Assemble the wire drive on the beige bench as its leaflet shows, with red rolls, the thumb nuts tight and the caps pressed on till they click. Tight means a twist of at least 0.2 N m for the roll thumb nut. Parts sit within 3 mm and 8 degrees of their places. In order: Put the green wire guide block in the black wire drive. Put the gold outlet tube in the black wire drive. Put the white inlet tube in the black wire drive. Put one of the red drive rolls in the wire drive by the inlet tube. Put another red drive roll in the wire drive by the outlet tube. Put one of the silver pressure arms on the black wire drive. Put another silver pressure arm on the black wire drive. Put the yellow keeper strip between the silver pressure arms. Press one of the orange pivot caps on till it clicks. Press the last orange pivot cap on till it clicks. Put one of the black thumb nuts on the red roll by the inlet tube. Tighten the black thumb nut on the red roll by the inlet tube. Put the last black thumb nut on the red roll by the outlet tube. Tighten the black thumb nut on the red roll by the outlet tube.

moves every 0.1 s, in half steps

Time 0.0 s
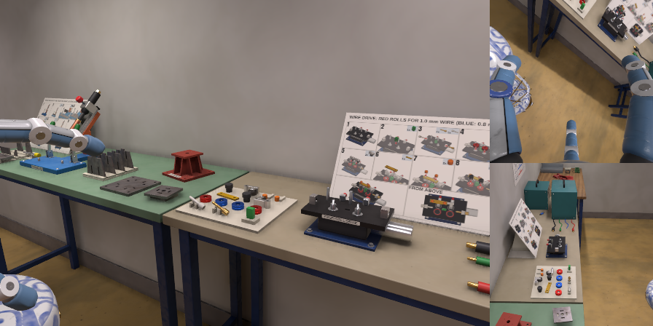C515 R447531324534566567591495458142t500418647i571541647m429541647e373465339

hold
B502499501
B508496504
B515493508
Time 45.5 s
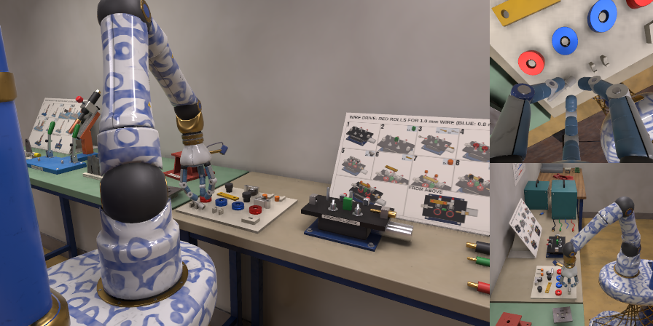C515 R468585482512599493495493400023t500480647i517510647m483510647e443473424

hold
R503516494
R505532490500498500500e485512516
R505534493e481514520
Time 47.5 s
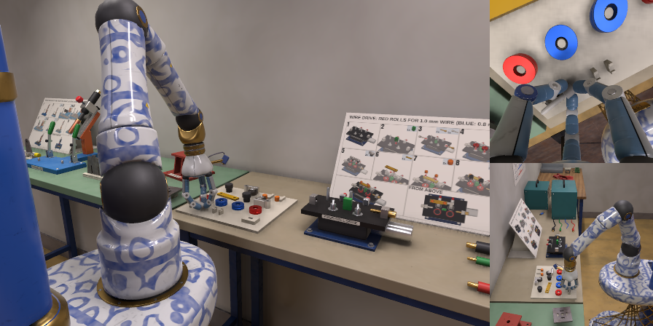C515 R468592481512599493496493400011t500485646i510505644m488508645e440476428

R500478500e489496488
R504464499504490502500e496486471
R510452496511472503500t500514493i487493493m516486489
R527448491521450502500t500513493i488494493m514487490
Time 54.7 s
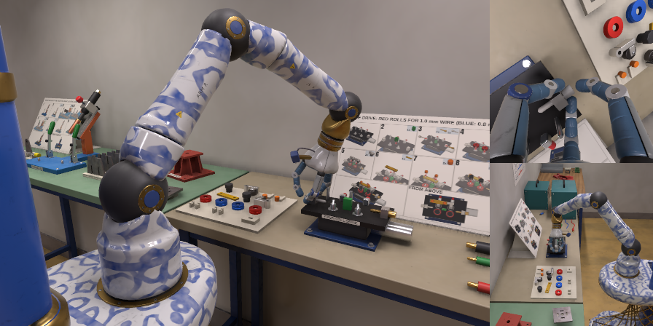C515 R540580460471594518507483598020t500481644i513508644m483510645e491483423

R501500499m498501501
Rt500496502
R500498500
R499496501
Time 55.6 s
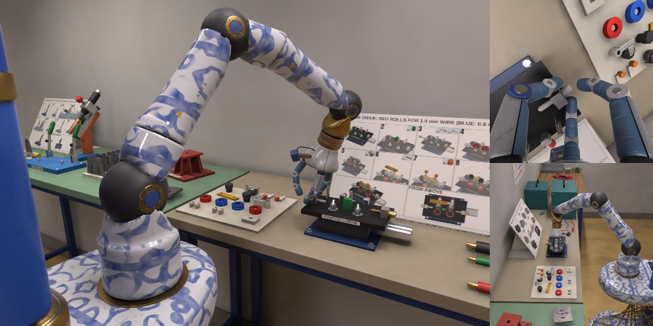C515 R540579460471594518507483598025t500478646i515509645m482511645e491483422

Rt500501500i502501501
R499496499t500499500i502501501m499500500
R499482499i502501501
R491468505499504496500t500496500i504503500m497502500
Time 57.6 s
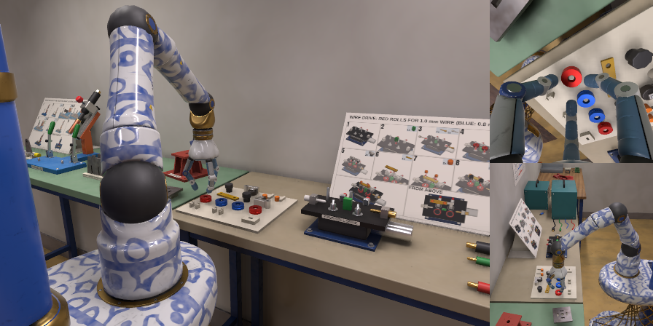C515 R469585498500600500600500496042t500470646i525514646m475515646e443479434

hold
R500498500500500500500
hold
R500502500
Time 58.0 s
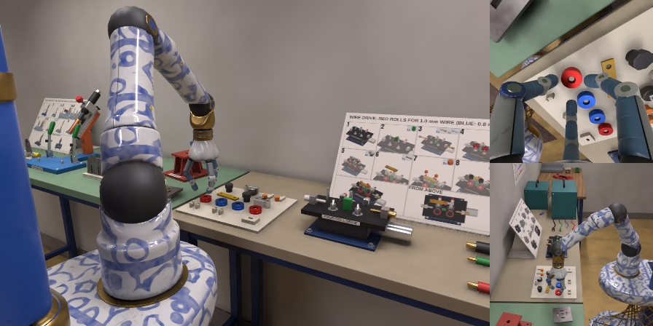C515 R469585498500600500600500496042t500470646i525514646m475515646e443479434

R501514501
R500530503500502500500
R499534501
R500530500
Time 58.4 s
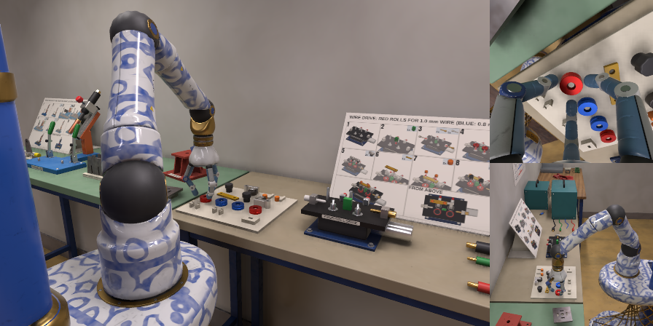C515 R469590499500600499600500495042t500470646i525514646m475515646e443481437

R500518500
hold
hold
Rt500501500m501499500
Rt500504500i497498500m503498500
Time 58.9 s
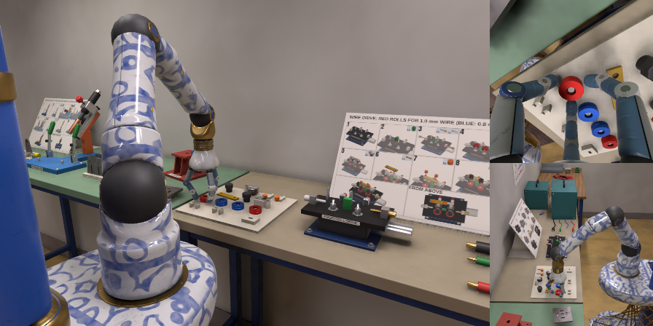C515 R469592499500600500600500495042t500470646i525514646m475515646e443482438

hold
Rt500504500i497498500m503498500
Rt500504500i496498500m504498500
Rt500504500m499500500
Rt500499500i496498500m499500500
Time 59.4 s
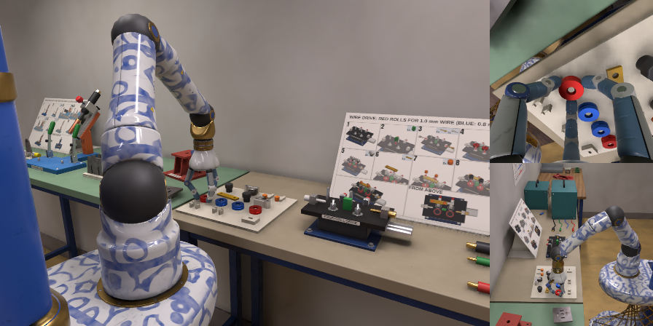C515 R469592499500600500600500495035t500475647i521512647m477513647e443482438

Rt500505498i494497498m507496497
Rt500510496i488493495m515491494
Ri490494495m514492494
Rt500511496i488493494m515491494
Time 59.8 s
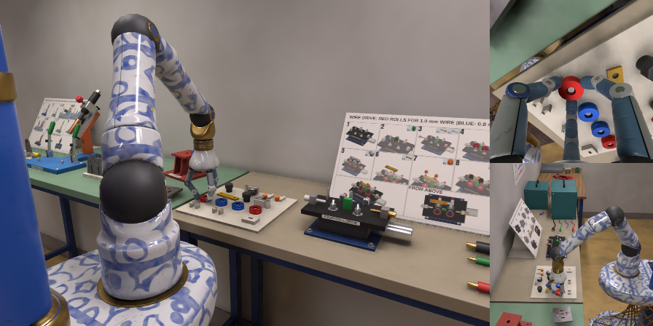C515 R469592499500600500600500495032t500476646i520511646m479513646e443482438

hold
hold
R500484500
R503464497503500500500
R516442488511500498500
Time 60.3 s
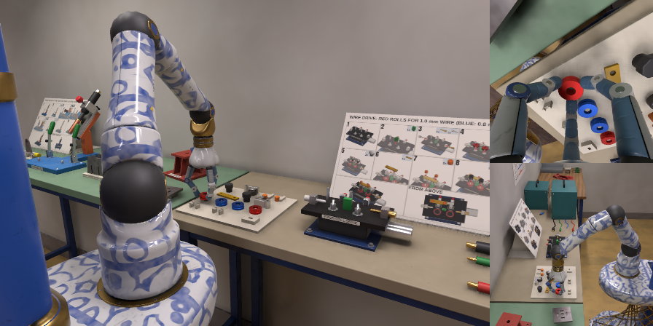C515 R469589499500600501600500495032t500476646i520511646m479513646e443480436

R535430476520500495500t500512495i487494493m515490492
R563428459527500491500t500513494i485492492m517489491
R582438445532500487500t500515493i483491491m519488490
R594450437531500483500i482491491m520487489
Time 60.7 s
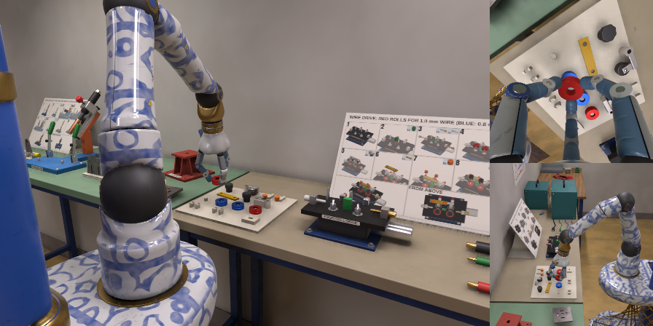C515 R481574491506598520600495495031t500477646i520511645m479513646e449469415

R598462436525502480500
R601472436518502481500
R604478436509502483500
R605484437498502486500
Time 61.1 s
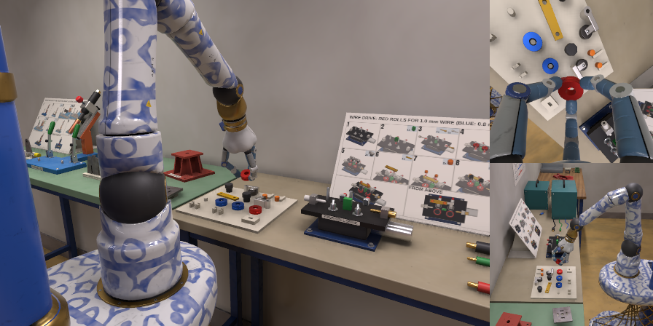C515 R503567477518592534598483492031t500477646i519511645m479513646e456465398

R607488436489502491500
R608490438482502498500
R609494439476504506500
R609498439472502514500
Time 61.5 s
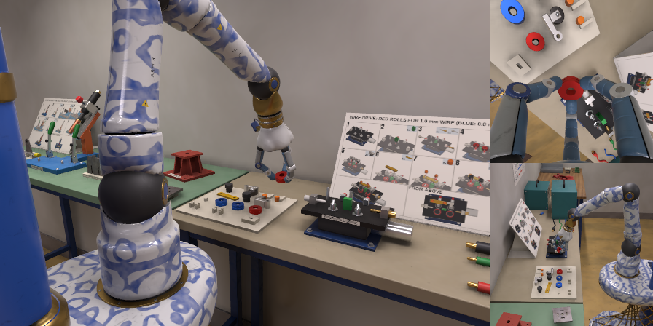C515 R524565464521594525598480493031t500477646i519511645m479512646e459466403

R609502442471500518500e548538604
R608508440473500521500
R599516446478500523500
R573526458485500516500
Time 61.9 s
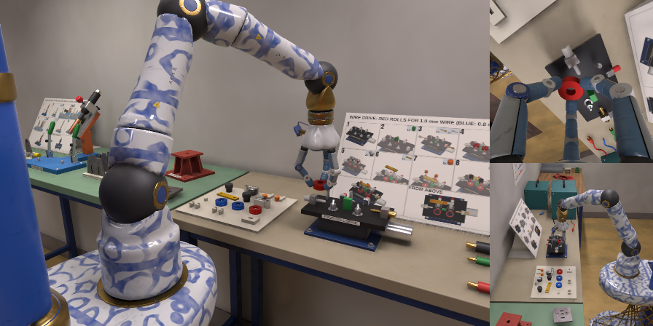C515 R546566450506600506600494495031t500477646i519511645m479512646e474476423

R539532478491500508500
R513520491
hold
hold
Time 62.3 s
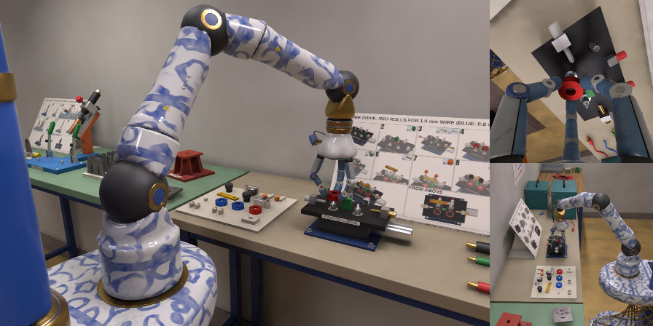C515 R554572445499600500600501496031t500477646i519511645m479512646e480480427

hold
hold
R500500500
R500504500
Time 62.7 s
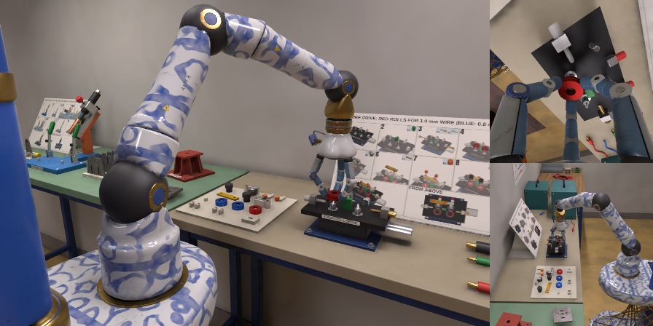C515 R554572445500600500600500496031t500477646i519511645m479512646e480480427

R499508501
R499510501
R499510501
R500510500
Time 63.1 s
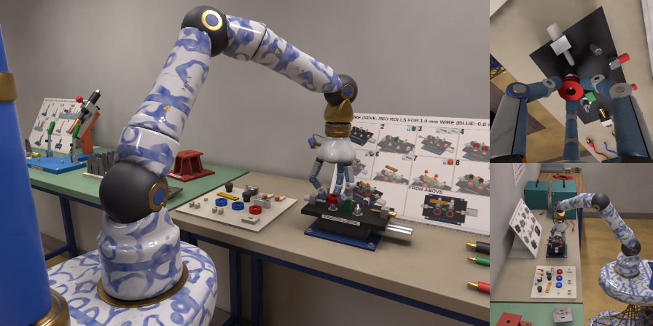C515 R554574446500600500600500496031t500477646i519511645m479512646e481481428

R500508500i482492492m519486489
R500506500
R500506500
R500508500
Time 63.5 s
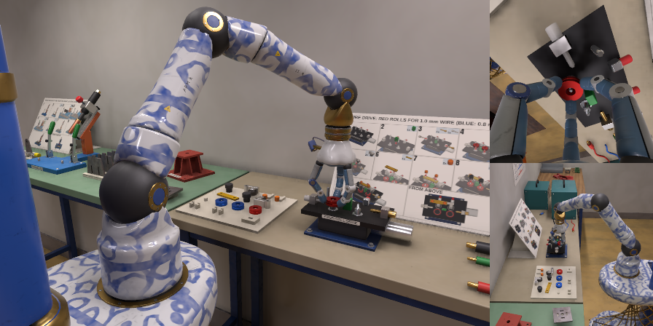C515 R554576446500600500600500496031t500477646i519511646m478512646e481481428

R500508500
R500508500
R500510500
R499510499
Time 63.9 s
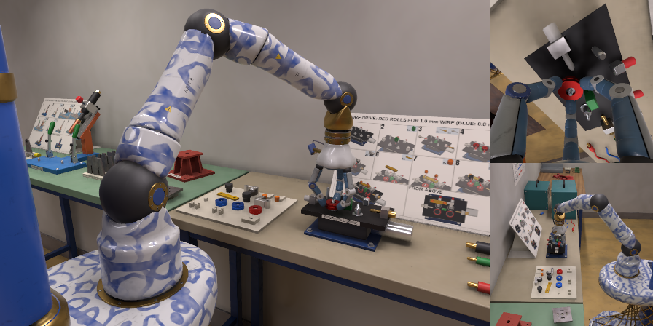C515 R554578446500600500600500496031t500477646i519511646m478512646e482482429

R499510499
hold
R500498500
hold
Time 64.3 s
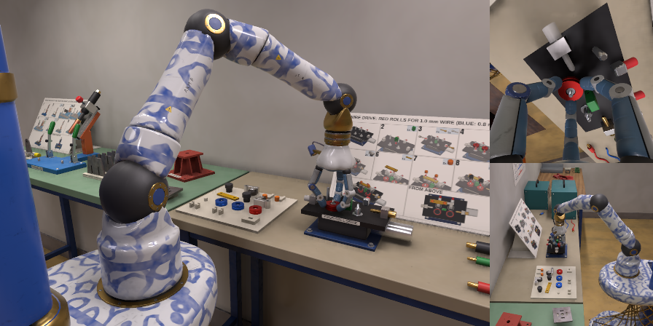C515 R554579446500600500600500496031t500477646i519511646m478512646e482482429

hold
Rt499515494i483491491m520487489
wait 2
Rt499512495i487492493m516490492
Rt500505498i495497498m507496497
Rt500499500i500501500m499500500
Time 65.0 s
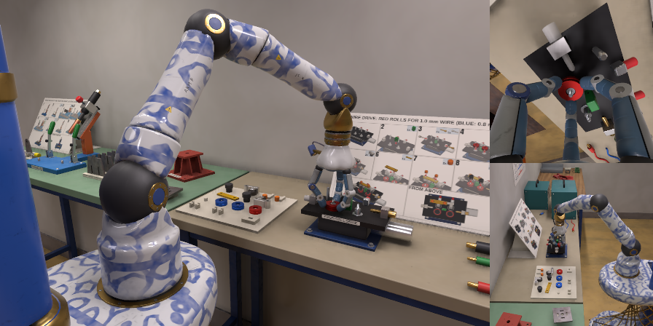C515 R554579446500600500600500496032t500476646i520511646m478513646e482482429

Rt500499500i501501500m499500500
Rt500498500i501501500m499500500
Rt500498500i501501500m498501500
Rt500498500i501501500
hold
Ri502501500
Rt500499500i502501500
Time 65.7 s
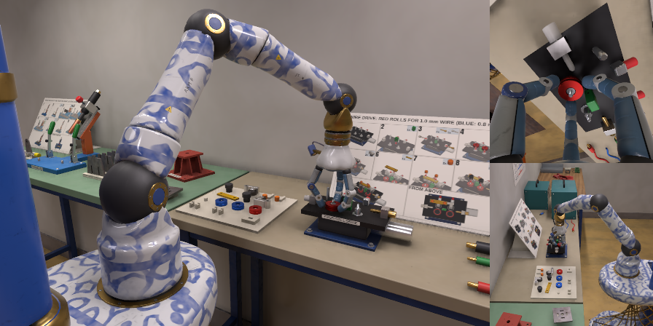C515 R554579446500600500600500496039t500472646i522513646m475514647e482482429

Ri503501500
Rt500499500
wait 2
R500486500
R500470500501500499500t500499500i501501500m500501500
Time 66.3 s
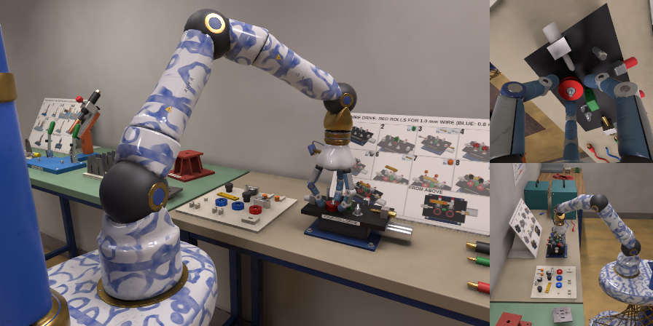C515 R554577446500600500600500496041t500471646i525514646m475514647e481482429

R488460505505496493500
R472454514511490485500
R439458531521476470500
R408468548529460458500
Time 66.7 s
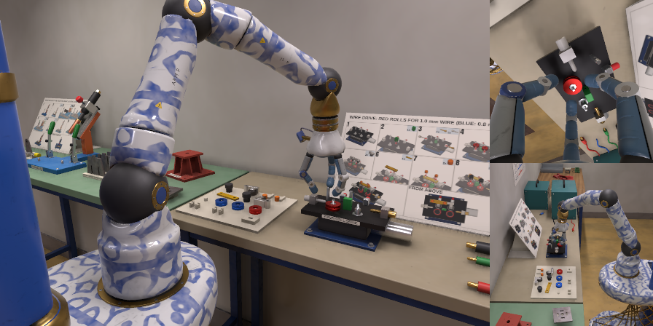C515 R548569450512599510599487505043t500471646i526515646m475515647e470472418

R389484557523450460500
R389500562513446472500
R395514565495444491500
R398526563478444509500
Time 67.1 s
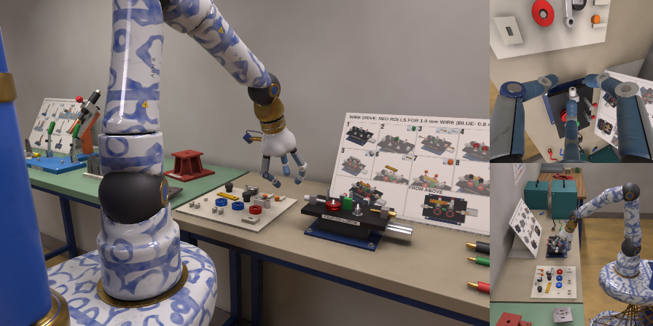C515 R527567462526593527587465535043t500470646i526515646m475515647e459465400

R408546562463448522500
R422564554455456530500
R450570537463470525500
R481560515479484516500
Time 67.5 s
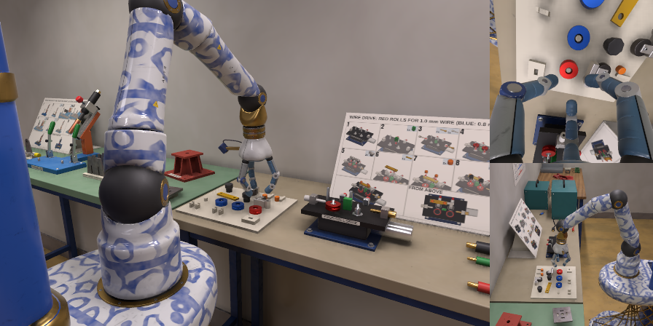C515 R508578474505600506571492570043t500470646i526515646m475515647e459472422

R496536501491492508500
hold
hold
hold
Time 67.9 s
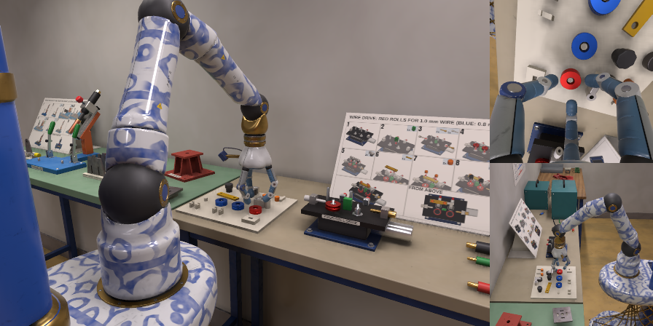C515 R506585474500600500567500574043t500470646i526515646m475515647e461475426

R501518499
R500536497
R501536499
R501526499500502500500
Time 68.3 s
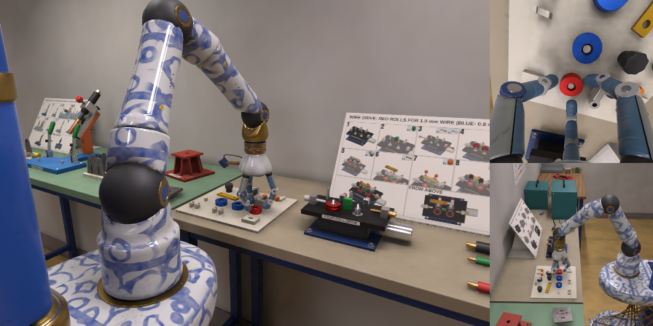C515 R506590474500600500568500574043t500470646i526515646m475515647e462477429

R500514497
R500504500
R500500500
Rt500502500i498499500m502498500
Rt500504500i496498500m504497500
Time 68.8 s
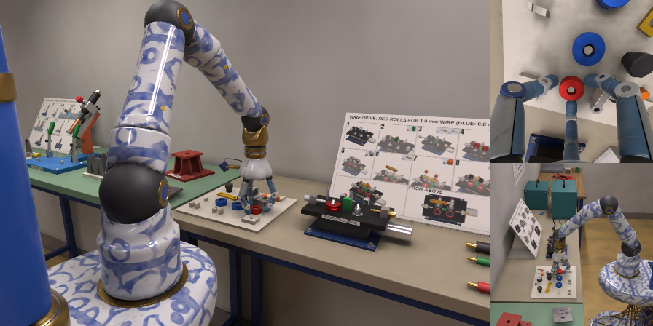C515 R507593474500600500568500573041t500471646i525515646m476514647e462477430

Rt500504500m504497500
Rt500504500i496498500m504497500
Rt500504500i496498500m505497500
Rt500504500i496498500m501500500
Rt500503499i496497499m505497498
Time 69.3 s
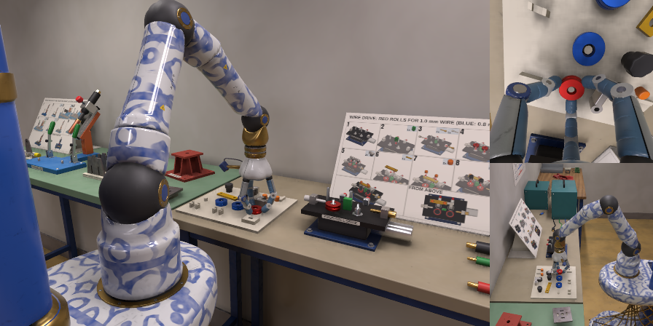C515 R507592474500600500568500573033t500476647i522513647m479512647e462477430

Rt500509496i489493494m513493493
Rt500511495i486491493m516491492
Ri486492493
hold
Ri486493494m514492494
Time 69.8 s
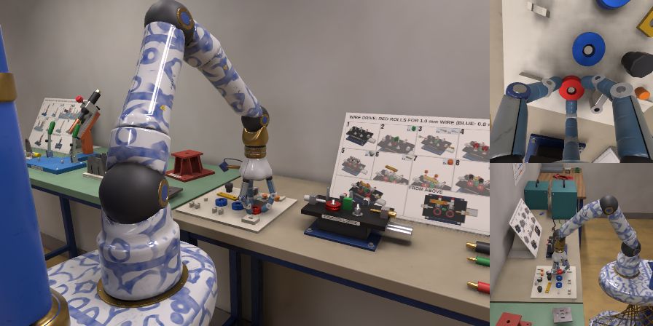C515 R507593474500600500568500573031t500477646i521512646m480512646e462477430

hold
hold
R500484500
R501464499503502500500
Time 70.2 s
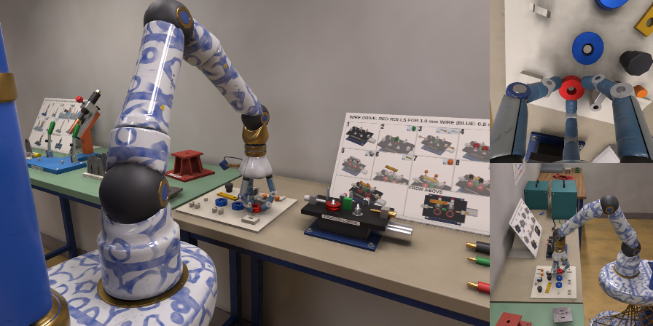C515 R507590474500600500568500573031t500477646i521512646m480512646e462477430

R513440491513508494500
R528426480523518484500
R550422463532528479500i485493493m514490493
R572430451535534476500t500512495i483492492m516489492
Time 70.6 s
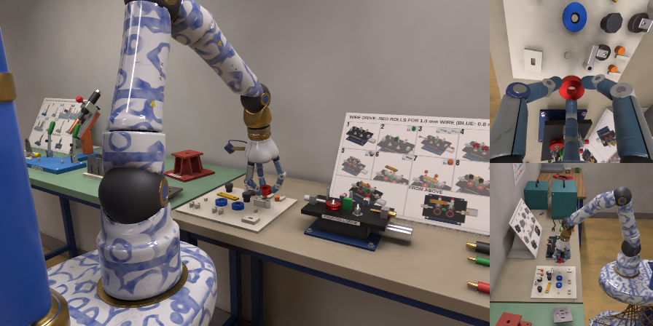C515 R513577470511598516576482562031t500477646i521512646m480512646e459469413

R588444442532540479500t500514494i481490490m518488490
R595460438525544486500t500515493i481490490m520488489
R601472439511544498500m520489489
R604480439500544508500
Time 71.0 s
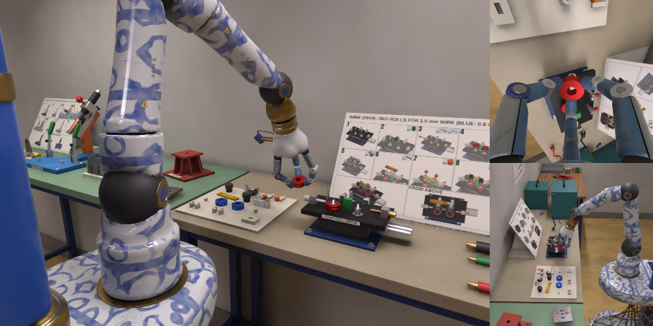C515 R537566455527593526590466528030t500477646i520512646m480511646e461466400

R608488440488544519500e537524577
R608494440481542530500e563542605
R608504443478536536500
R601516444477530537500
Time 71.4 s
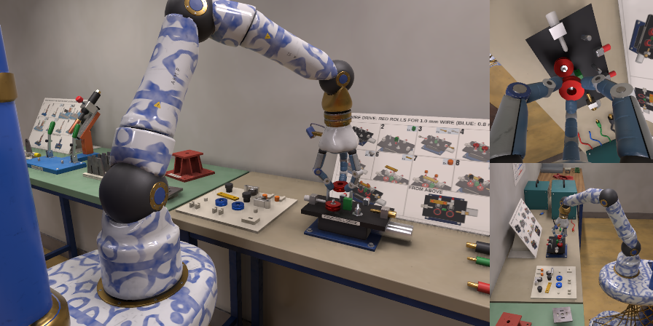C515 R557565443512599509599487505030t500477646i520512646m480511646e475475420

R569528460483520526500
R535536479492510512500
R512522492498504504500
hold
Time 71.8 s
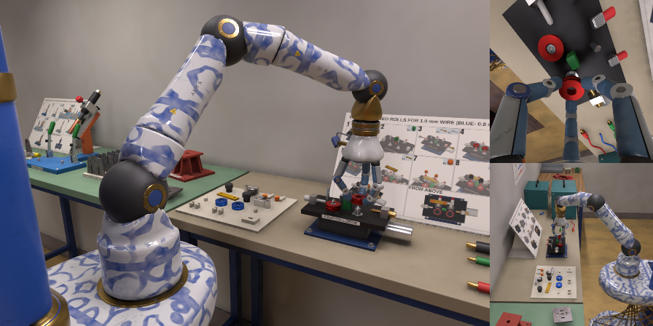C515 R566572437499600500600501495030t500477646i520512646m480511646e490485427

hold
hold
hold
hold
R500502500
